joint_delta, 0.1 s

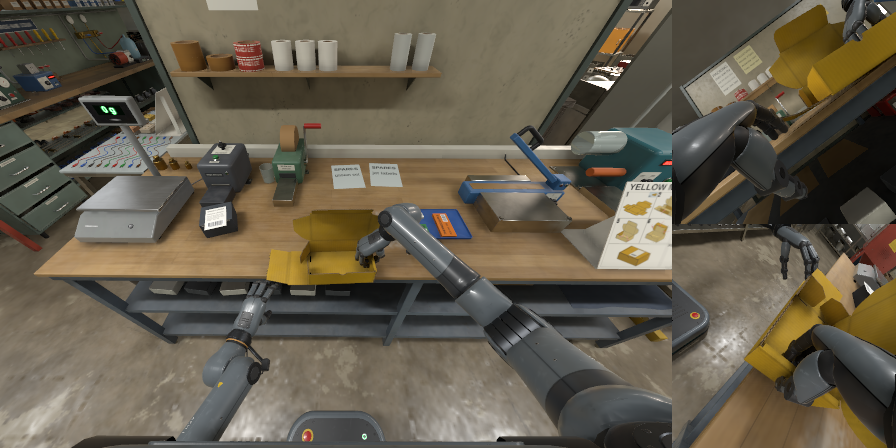R joints 33 27 -33 81 65 -79 -63, 569 -120 894, 6 -15 -99, -8 99 -15, 4, tips 16 40 121, 25 59 122, 6 60 121, -14 60 121. L joints -28 20 -22 103 33 15 -23, 457 213 849, 72 -14 -68, -66 14 -73, 76, tips 17 0 124, 28 -91 125, 6 -92 125, -17 -93 121. Torso joints 779. Base. Head 0 46. Camera 125 0 1536, 70 0 -71, 0 -100 0

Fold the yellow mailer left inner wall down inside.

R504492491471498509487497t506532482i498483493m500497500r500499499 L531606486548514440567497t500498500i500500500m500502500r500502500 T499 B500500500
